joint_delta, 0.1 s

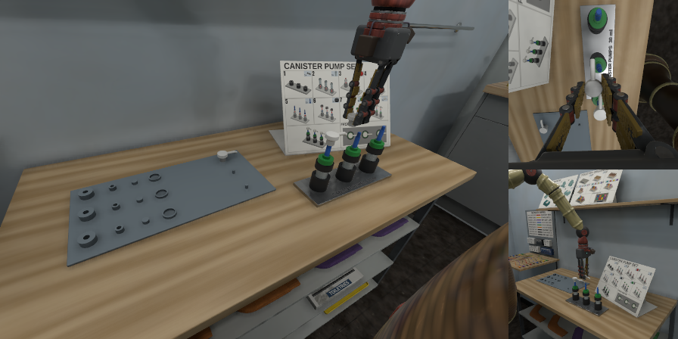R joints 21 27 36 83 0 33 -122, 580 -213 203, 0 0 -100, -98 -19 0, 29. Torso joints 409. Base. Camera 156 201 397, 76 -29 -57, -32 -95 6

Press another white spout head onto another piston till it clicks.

R500501503501499493501491 B500500500
